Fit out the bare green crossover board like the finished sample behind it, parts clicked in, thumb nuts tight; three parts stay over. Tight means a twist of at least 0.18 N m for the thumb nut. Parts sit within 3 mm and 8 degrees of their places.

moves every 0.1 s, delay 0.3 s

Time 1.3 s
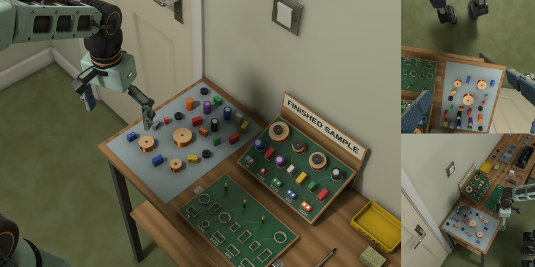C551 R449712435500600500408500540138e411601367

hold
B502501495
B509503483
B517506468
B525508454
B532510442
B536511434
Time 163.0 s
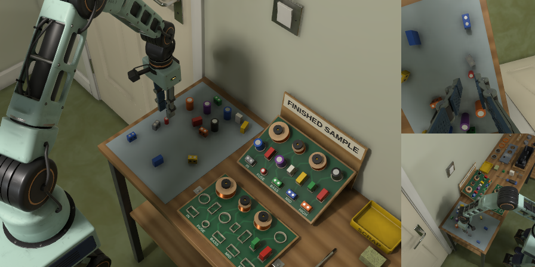C551 R470766491500600499434501575028e441630441

hold
R499506500
R499512500
R500517500
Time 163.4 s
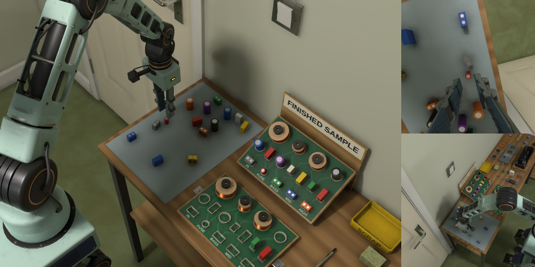C551 R470767492500600500434500575028e441631442

R500518500
R500515500
R500510500501500500472
hold
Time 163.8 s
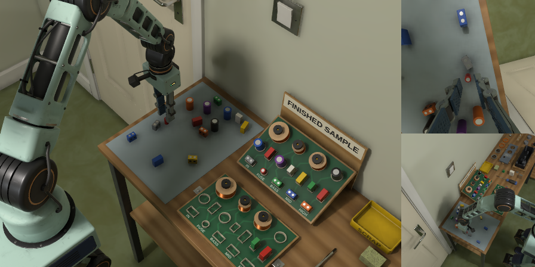C551 R470773492500600500434500575028e442634444

R500502499
hold
hold
hold
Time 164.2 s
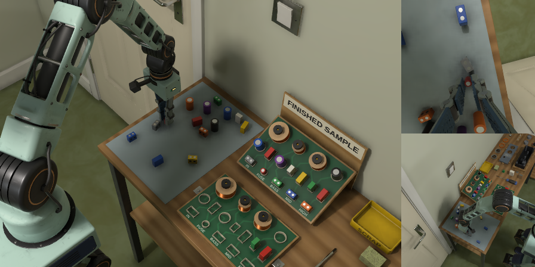C551 R470776492500600500434500575013e443636445

R500498500
R500490500
R501481499
R502474494
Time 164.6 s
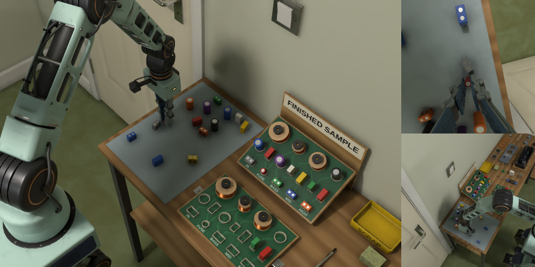C551 R470777492500600500434500575012e443636445

R505472486
R510481470
R514493456
R517499448
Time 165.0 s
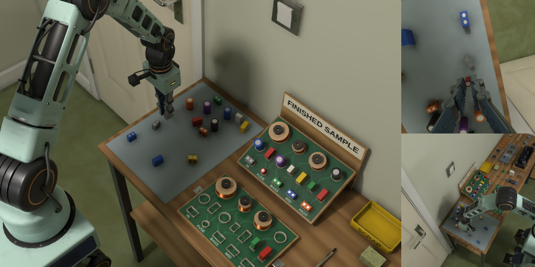C551 R470768490500600501434500575012e442631442

R519499444
R519500443
R519500443
R519500442
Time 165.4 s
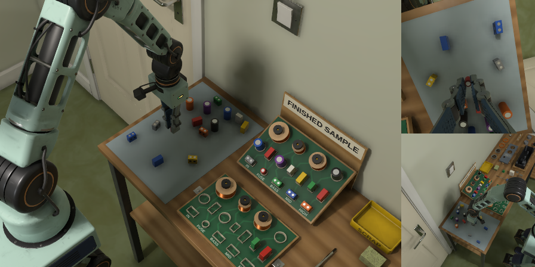C551 R476764470500600501434499575012e445623431

R519500442
R520500442
R520500443
R519500442
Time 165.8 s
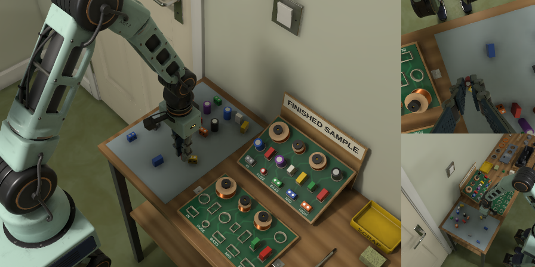C551 R484764445500600501434499575012e451617418

R519501443499500500500
R517505448
R515510454
R510514469
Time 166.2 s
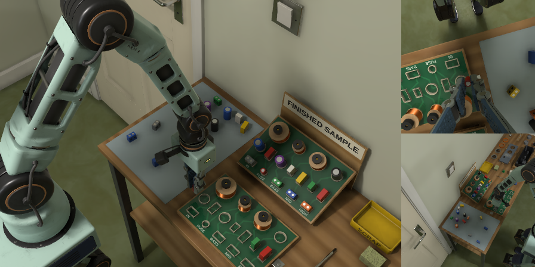C551 R492764420500600501434499575012e458615403

R506515484
R502510495
hold
hold
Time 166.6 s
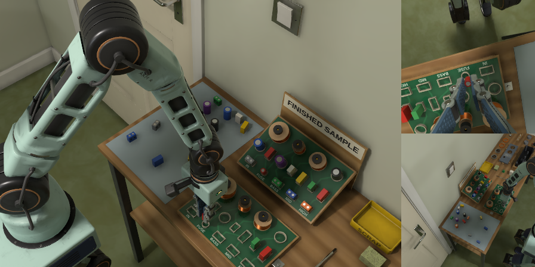C551 R497769403499600501434499575012e465617393

hold
R500500500
R500501500
R500503500
R500505500
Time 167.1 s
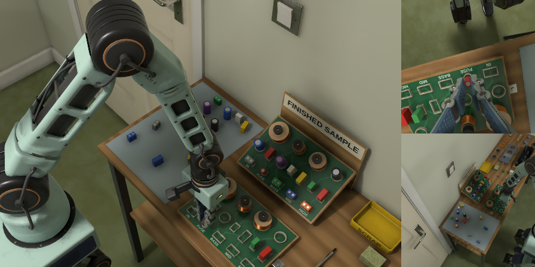C551 R498770403500600500434499575012e467618393

R500506500
R500506500
R500505500
R500506500
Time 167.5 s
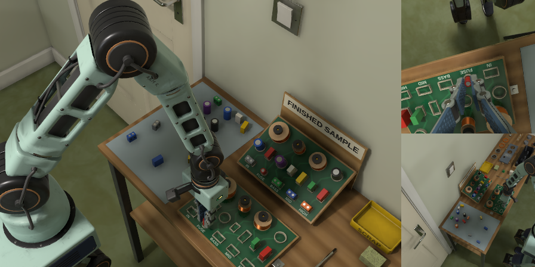C551 R498772403500600500434499575012e468619393

R500509500
R500511500
R500500500
hold
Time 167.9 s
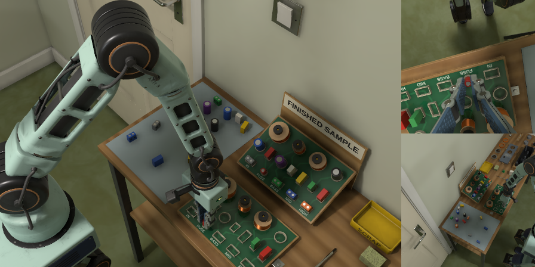C551 R498773403500600501434499575012e469620393

hold
hold
hold
hold
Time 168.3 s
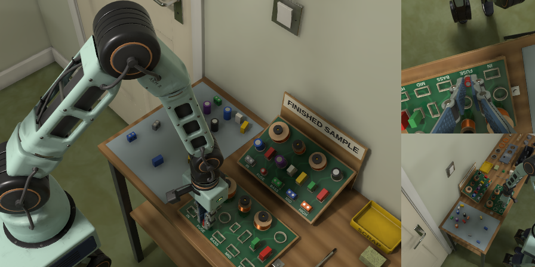C551 R498773403500600501434499575012e469620393

R500499500500500500510
R500499500500500500506
hold
hold
R500497500
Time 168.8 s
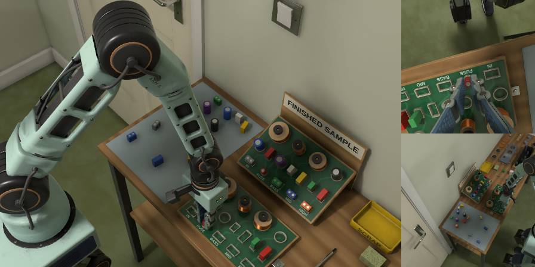C551 R498773403500600501434499575015e469620394

R500490500
R499485503
R499486511500501500500
R498490524500503501505
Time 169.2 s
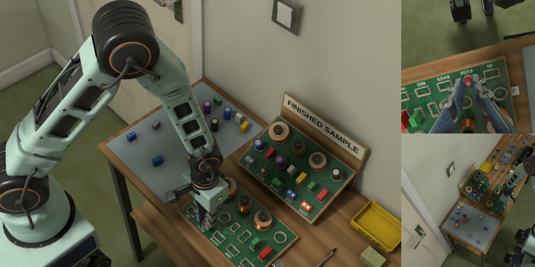C551 R498772403500600501434499575018e469620393

R497495541500505501500
R496499555500506500500
R495501563500507500500
R496501563500507500500
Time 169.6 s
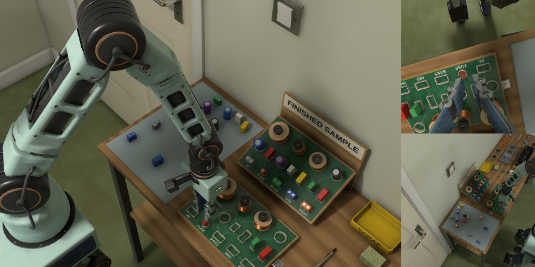C551 R497767408499600501435499576022e464616396

R495500564500507500500
R495500564500508500500
R495500564501507500500
R496500563501507500500
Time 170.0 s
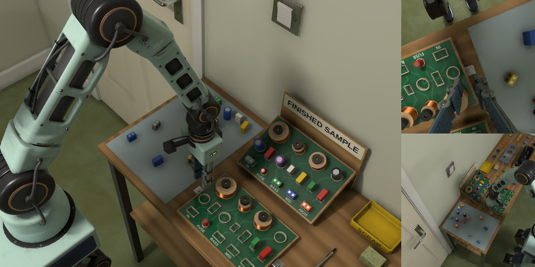C551 R496766434499600500443500582023e460619412

R496500565501507499500
R495500563501507499500
R495500558501506500500
R497501547501505500500
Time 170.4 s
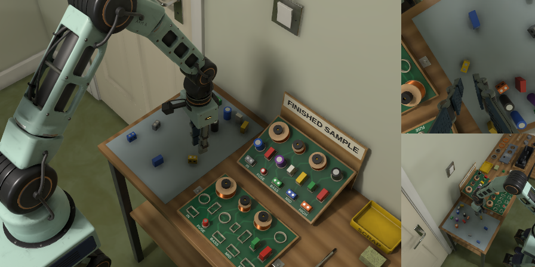C551 R494766462499600499453500588023e455626428

R498502530501503500500
R499502515501502500500
hold
hold
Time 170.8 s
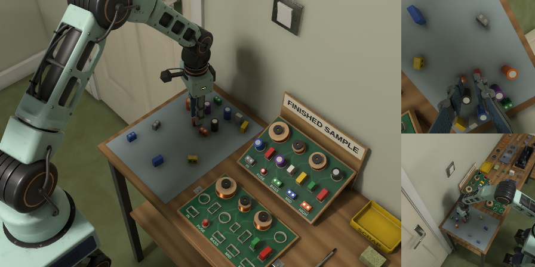C551 R493767487499600499462500592023e451635440

hold
R500505500
R500512500
R500517500
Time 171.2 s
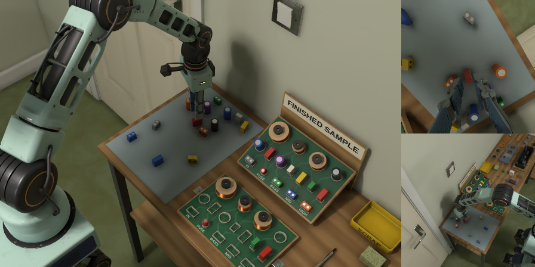C551 R493767491499600500463500593023e451637442

R500518500
R501514500
R500510500500500499476
hold
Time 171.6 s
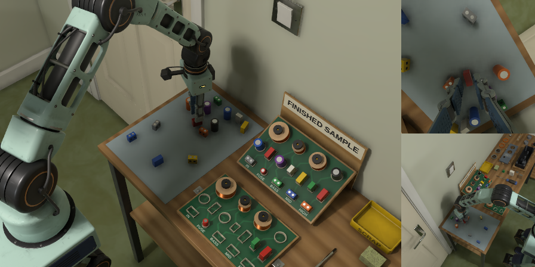C551 R493772491499600500463500593023e452640443

hold
R501500500
hold
hold
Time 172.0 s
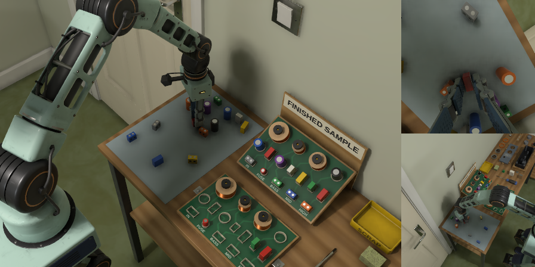C551 R493776491500600500463500593016e453642445

R500498500
R500491500
R500481499
R501470494500499500500
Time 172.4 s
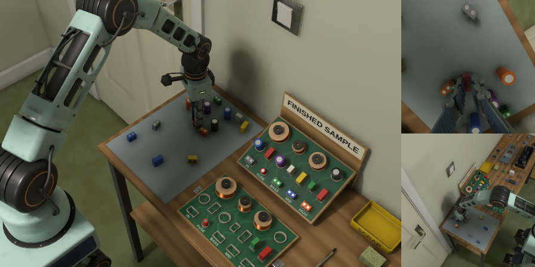C551 R493776491500600500463500593013e453642445

R502465486500498501500
R505473471500496501500
R507484457499494500500
R508493447499493500500
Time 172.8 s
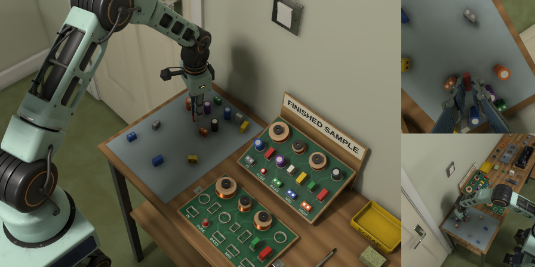C551 R493768490500600500463500593013e451637442

R508498444499493501500
R509501443499493501500
R510501441499492500500
R509500442500492500500
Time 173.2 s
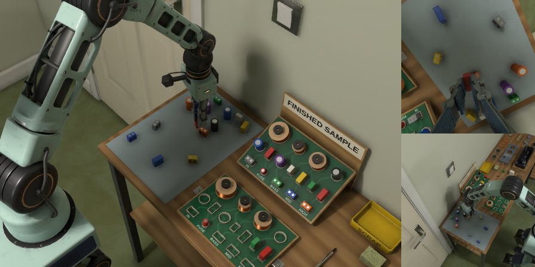C551 R496760473500600501455500589013e452626430

R509500443500493500500
R510500441499493500500
R510502442499493500500
R508511448499493500500
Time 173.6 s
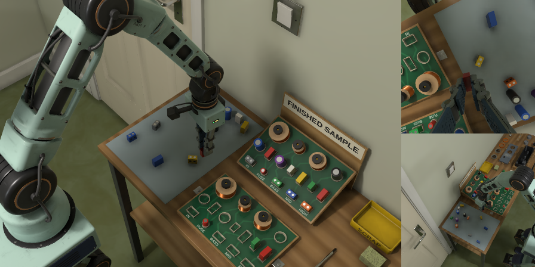C551 R499760447500600501445499584013e456619417

R507519456499494500500
R505522470499496500500
R503520484
R501512494
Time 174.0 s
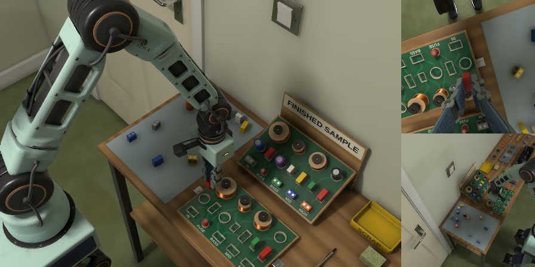C551 R503762423500600501437499577013e461617403

hold
hold
hold
hold
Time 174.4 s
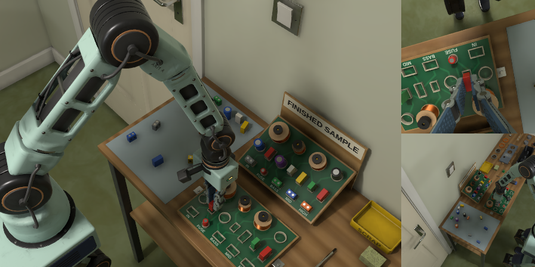C551 R504770414499600500434499575013e468621400

R499501501
R499503500
R500505500
R500506500
R500506500
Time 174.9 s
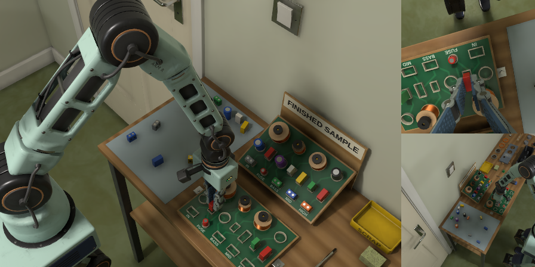C551 R504770414500600500434500575013e468621401

R500506500
R500506500
R500509500
R500511500
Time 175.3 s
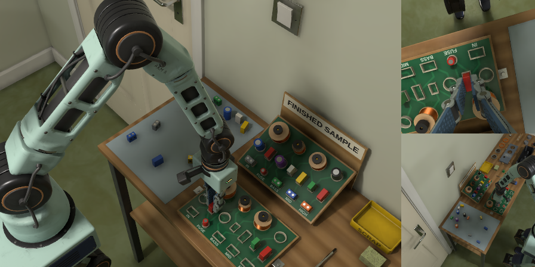C551 R504772414500600500434500575013e469622401

R500500500
hold
hold
hold
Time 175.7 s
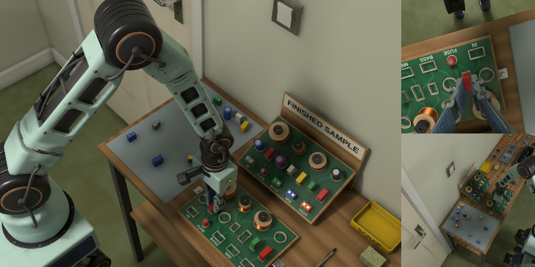C551 R504772414500600500434500575013e470623401

hold
hold
R500500500500500500510
R500500500500500500506
hold
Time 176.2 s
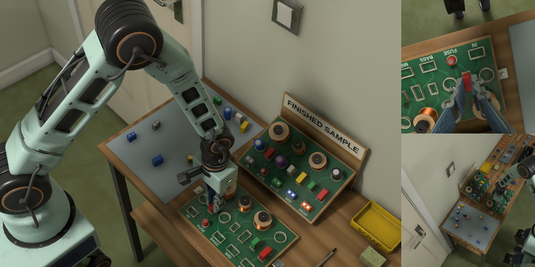C551 R504772414499600500434499575013e469622401

hold
R500496500
R500488500
R500481503500499500500
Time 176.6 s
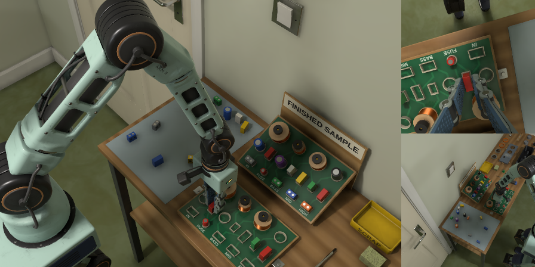C551 R504772414499600501434499575019e469622401

R499479509
R498482521500499500521
R496491537500498500500
R494498550500496500500
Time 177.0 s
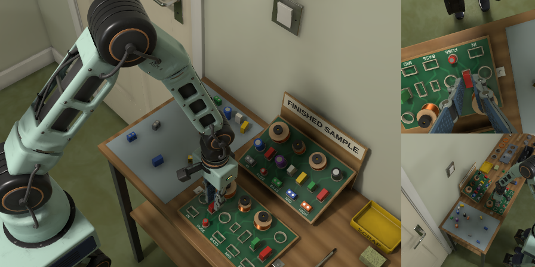C551 R504768415500600501433499575019e466619400

R494501556500496500500
R494500560500496500500
R493500561500496500500
R493500561500496500500
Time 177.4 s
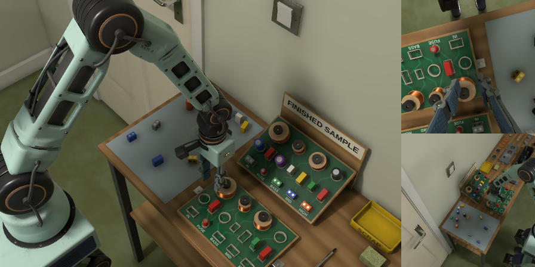C551 R502763429500600500431499572040e461618407

R493500561501496500500
R494502556501496500500
R494504552501496500500
R495507541501497500500
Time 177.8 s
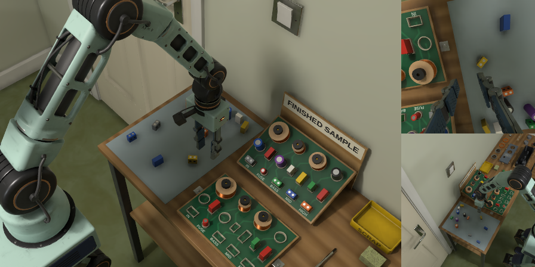C551 R500763456499600499427500568040e459624421

R497510525501498500500
R499509511
R500505503
hold
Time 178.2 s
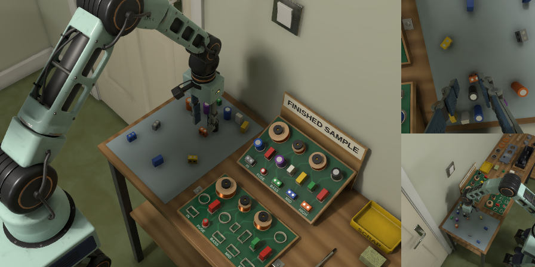C551 R498765478499600500423500564040e458631432

hold
hold
R501506500
R501512500
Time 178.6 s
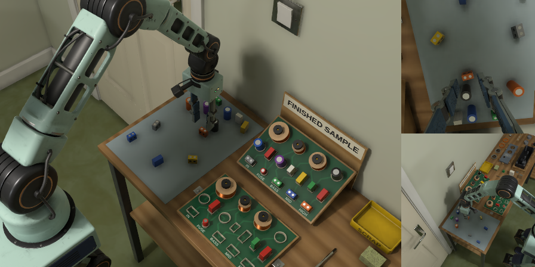C551 R497767481499600500423499563040e458634434

R500517500
R500517500
R500514500
R501510500500500499460
